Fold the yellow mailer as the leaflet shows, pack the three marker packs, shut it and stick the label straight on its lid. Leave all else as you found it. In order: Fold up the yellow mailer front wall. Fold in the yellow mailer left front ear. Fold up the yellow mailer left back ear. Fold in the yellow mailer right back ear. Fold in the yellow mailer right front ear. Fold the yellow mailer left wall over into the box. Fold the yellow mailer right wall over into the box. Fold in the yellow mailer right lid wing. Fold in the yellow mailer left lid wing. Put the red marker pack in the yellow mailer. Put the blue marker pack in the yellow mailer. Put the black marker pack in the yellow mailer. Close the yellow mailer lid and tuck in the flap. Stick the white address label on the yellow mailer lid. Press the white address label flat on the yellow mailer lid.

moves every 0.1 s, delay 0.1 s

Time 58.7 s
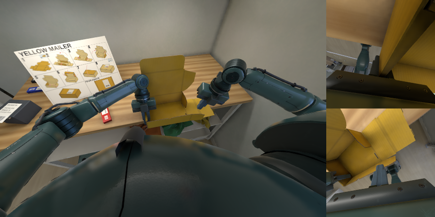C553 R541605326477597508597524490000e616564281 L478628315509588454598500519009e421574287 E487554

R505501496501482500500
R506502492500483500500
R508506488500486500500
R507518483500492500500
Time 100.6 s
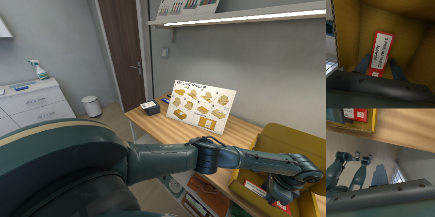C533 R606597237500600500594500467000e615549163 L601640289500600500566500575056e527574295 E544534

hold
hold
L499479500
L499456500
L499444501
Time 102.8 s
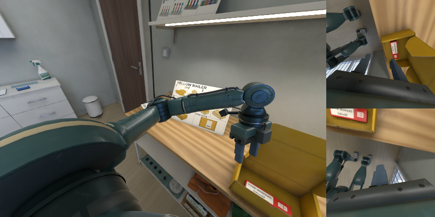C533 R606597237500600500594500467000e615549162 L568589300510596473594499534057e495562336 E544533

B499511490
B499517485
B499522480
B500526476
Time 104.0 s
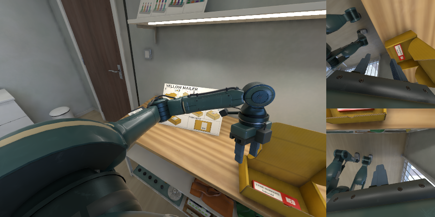C533 R606597237500600500594500467000e615549162 L568589300510596473594499534057e495562336 E544533

B499527475
B499522479
B499517484
B500513489
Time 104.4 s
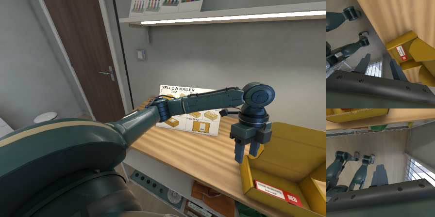C533 R606597237500600500594500467000e615549162 L568589300510596473594499534057e495562336 E544533

B500507494
B500503497
B498504495
B496510490
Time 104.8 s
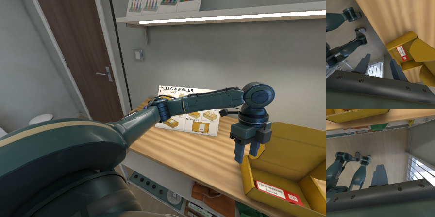C533 R606597237500600500594500467000e615549162 L568589300510596473594500535057e494562336 E544533

R499499500 B494517484
B492523478
L500500500 B490528474
B489531471
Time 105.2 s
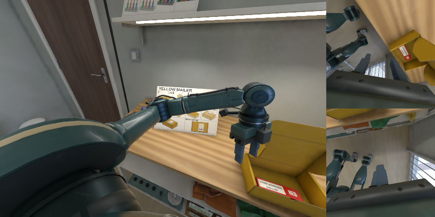C533 R606597237500600500594500467000e615549162 L568589300510596473594500534057e495562336 E544533

B489533468
B488535466
B488536465
B488535466
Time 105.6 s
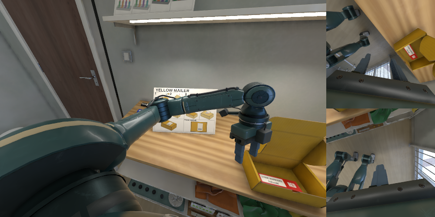C533 R606597237500600500594500467000e615549162 L568589300510596473594499535057e495562336 E544533

B489534468
B489532470
B491527473
B492523477
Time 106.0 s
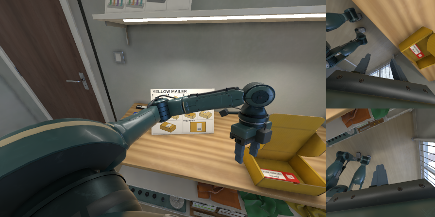C533 R606597236500600500594500467000e615549162 L568589300511596473594499534057e495562335 E544533

B494518482
B495512488
B497506494
B498503497
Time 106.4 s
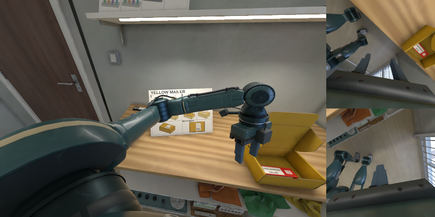C533 R606597236500600500594500467000e615549162 L568589300510596473594499534057e495562336 E544533

B496506493
B491513486
B485520478
B481525472
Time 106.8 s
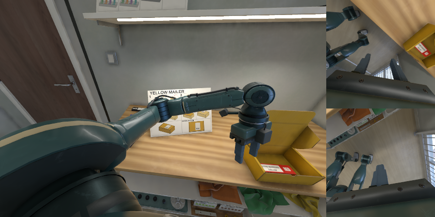C533 R606597236500600500594500467000e615549162 L568589300510596473594500535057e495562335 E544533

B478530467
B476533463
B475535461
B475535461
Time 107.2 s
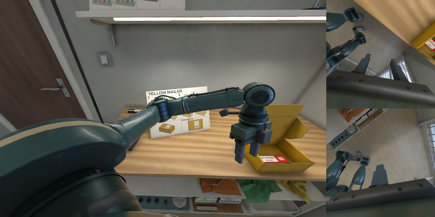C533 R606597236500600500594500467000e615549162 L568589300510596473594499534057e495562336 E544533

B475534462
B477531464
B480528468
B483524473
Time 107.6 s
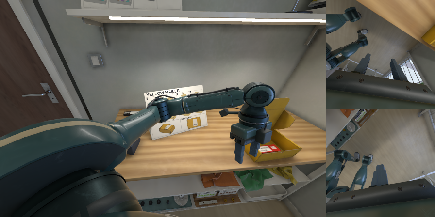C533 R606597237500600500594500467000e615549162 L568589300510596473594499534057e495562336 E544533

B487518480
B491511487
hold
hold
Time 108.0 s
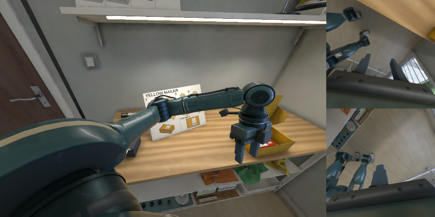C533 R606597236500600500594500467000e615549162 L568589300511596473594499535057e495562336 E544533

hold
hold
hold
L481504511500508500511
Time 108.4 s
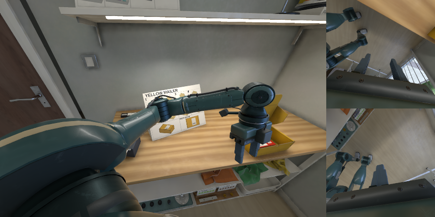C533 R606597236500600500594500467000e615549162 L568589300510596473594499535057e495562336 E544533

L462508522500515499500
L452510525501517498500e452498518
L453510522501517498500e450494516
L453510519501516498500
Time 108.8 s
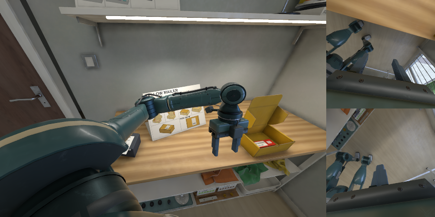C533 R606597237500600500594500467000e615549162 L550592309507596472599496512068e476562342 E544533

L451510518502516498500
L452510516503515497500
L451510516503515496500
L452510516503514496500
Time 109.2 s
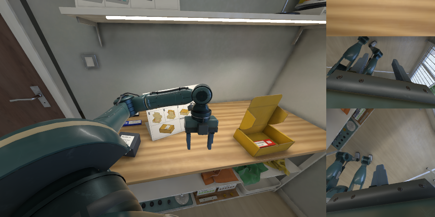C533 R606597236500600500594500467000e615549162 L528597317506597475599491488068e453563344 E544533

L453510517504514496500
L452511519505514496500
L454510520504514496500
L455510522504515496500
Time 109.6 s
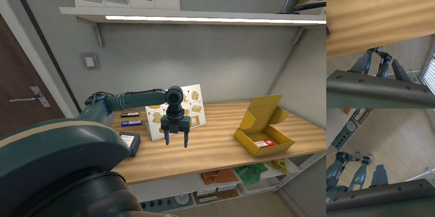C533 R606597236500600500594500467000e615549162 L508601325508597479593485467068e428558338 E544533

L456510525505515496500
L457509527506515496500
L458509529506515496500
L461509532505515496500
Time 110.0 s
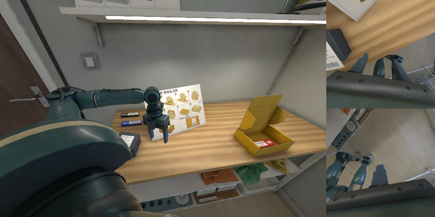C533 R606597236500600500594500467000e615549162 L488606337511598485582483446068e409547327 E544533

L463508535505515496500
L465508537506514496500
L466508539506514496500
L469507541506515497500
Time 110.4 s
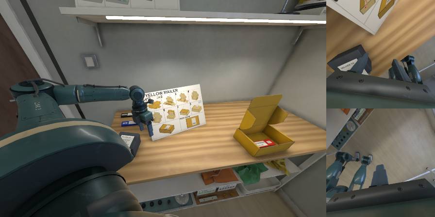C533 R606597236500600500594500467000e615549162 L473609354515598491568483428068e402539320 E544533

L471507542506515497500
L471506544506515497500
L471506544506514498500
L473507543506514498500
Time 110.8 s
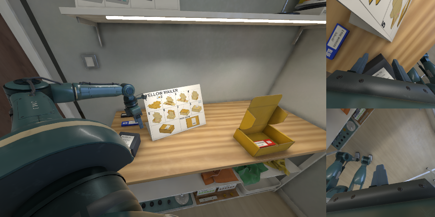C533 R606597236500600500594500467000e615549162 L460612372518598495550487414068e402539320 E544533

L472507543506515498500
L471507542506515499500
L469507541506514499500
L467508539506514499500
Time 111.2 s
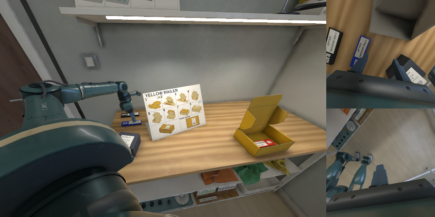C533 R606597236500600500594500467000e615549162 L447615391520598499530493405068e406544324 E544533

L467508536506514500500
L476506525505511500500
L486503515503507500500
L493501507
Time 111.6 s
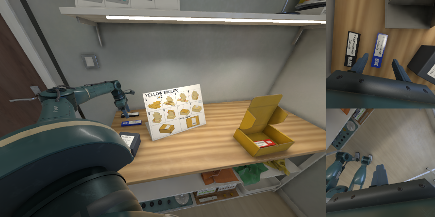C533 R606597236500600500594500467000e615549162 L436618402521598502514499401068e411549328 E544533

hold
hold
hold
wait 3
L501499501
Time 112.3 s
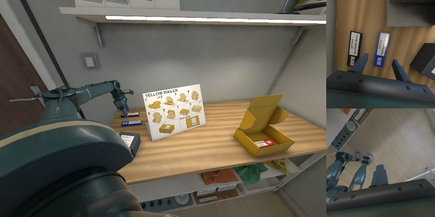C533 R606597236500600500594500467000e615549162 L435618403521598503513500401068e411550329 E544533

hold
hold
hold
L503516499500499500500
L505532498
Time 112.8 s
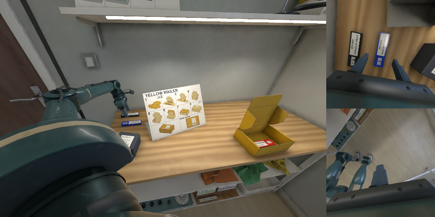C533 R606597237500600500594500467000e615549162 L435618403521598503514500401068e412551329 E544533

L506538498500499500500
L505535499500498500500
L505528500
L504522501
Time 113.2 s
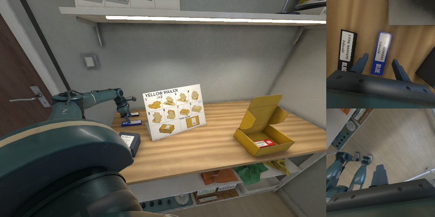C533 R606597236500600500594500467000e615549162 L438634402520598503516500401068e415556331 E544533

L502515501
L501509500
hold
hold
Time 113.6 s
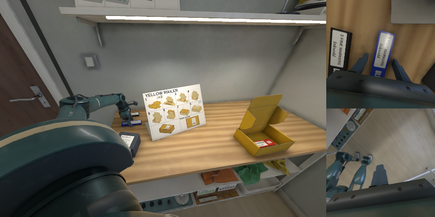C533 R606597236500600500594500467000e615549162 L439639402520598503516500401068e417559331 E544533

L500500500500500500494
hold
hold
L500500500500500500494
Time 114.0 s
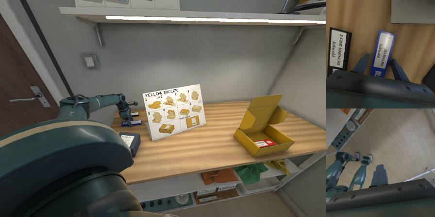C533 R606597236500600500594500467000e615549162 L439639402520598503516500401062e417559331 E544533

hold
L500500500500500500494
hold
L500500500500500500494
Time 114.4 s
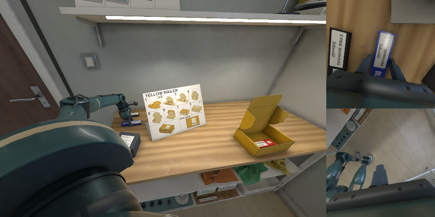C533 R606597236500600500594500467000e615549162 L439639402520598503516500401050e417559331 E544533

hold
L500499500500500500494
hold
L500500500500500500494
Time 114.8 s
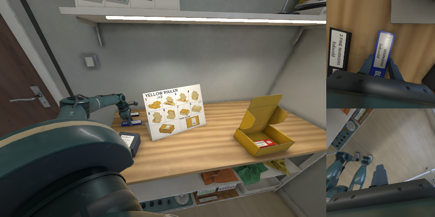C533 R606597236500600500594500467000e615549162 L439639402520598503516500401041e416559331 E544533

hold
L500500500500500500494
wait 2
L499483500
L498466499501499500500
L492456497503495502500
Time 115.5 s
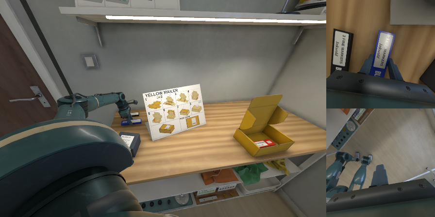C533 R606597236500600500594500467000e615549162 L438632402520598504517500401041e414555330 E544533

L487454495504491504500
L483454494505489504500
L480455493506488504500e478472480
L479455492506487504500
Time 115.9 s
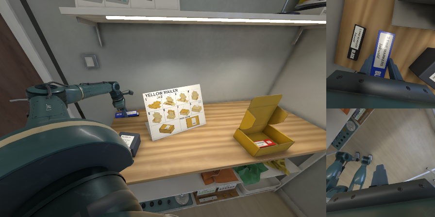C533 R606597236500600500594500467000e615549162 L431612400513598514532510406041e404541322 E544533

L480455490506486503500
L480455489507487503500
L479455488507487503500
L479456488507487502500
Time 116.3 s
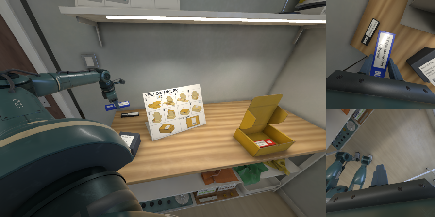C533 R606597237500600500594500467000e615549162 L421589395503596528551523417041e396529310 E544533

L478457488507488501500
L478458487508488500500
L479458487508488500500
L479457486508489500500
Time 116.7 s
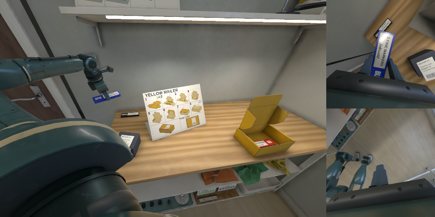C533 R606597237500600500594500467000e615549162 L413573390497592538564531430041e392520297 E544533

L479458486507490500500
L484469489505492499500
L490482494503495499500
L496493498502498500500
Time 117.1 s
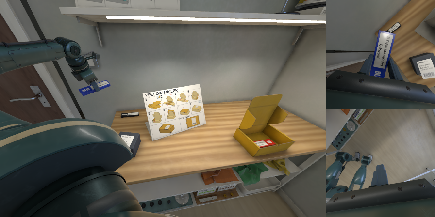C533 R606597237500600500594500467000e615549162 L406559386493589545572536440041e390516288 E544533

L499498500
hold
hold
B501499497
B501496487
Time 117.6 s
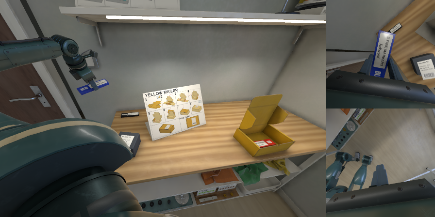C533 R606597236500600500594500467000e615549162 L406558385492589546572537441041e391516288 E544533

B501493473
B502490459
B503486448
B503483438
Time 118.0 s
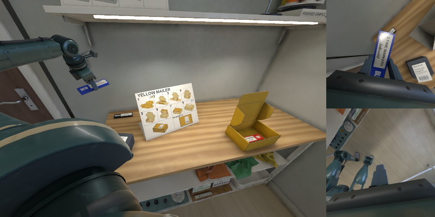C533 R606597236500600500594500466000e615549159 L406558386493589546572536441041e393516289 E544533

B503482431
B504481427
B504481427
B503482429
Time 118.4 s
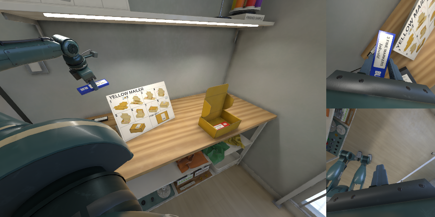C533 R606597236500600500594500467000e614549158 L406558385492589545572536441041e393516290 E544533

B503483435
B503485441
B502487450
B502490462
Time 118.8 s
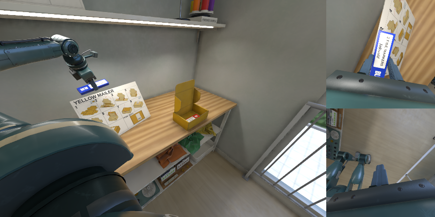C533 R606597236500600500594500467000e614549160 L406558385492589546572537441041e392516289 E544533

B501494477
B501498490
B501499492
B504497482
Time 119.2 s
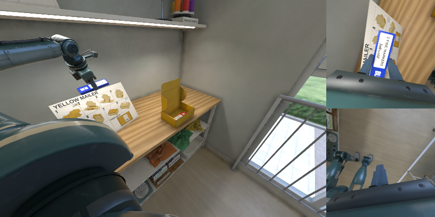C533 R606597236500600500594500467000e615549162 L406558385492589546572536441041e391516287 E544533

B507493466
B509490452
B511488442
B512487435
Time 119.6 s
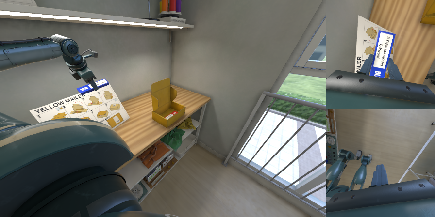C533 R606597236500600500594500467000e615549159 L406558385492589546572536441041e393516290 E544533

B513486430
B513485427
B513485428
B512486432
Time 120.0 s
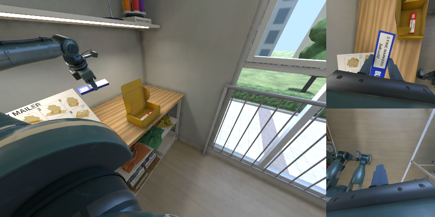C533 R606597236500600500594500467000e614549159 L406558385492589545572536441041e393516290 E544533

B511487439
B510489448
B508492459
B505495473
